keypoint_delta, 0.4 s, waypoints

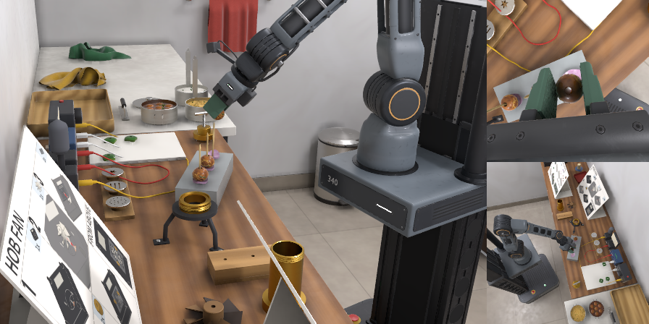R -52 406 1303, -59 77 23, 37 1 93, 30. Base. Camera 576, 1 38 92, 100 -3 0

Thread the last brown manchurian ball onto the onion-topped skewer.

R495520500502500504498500496 B500500500
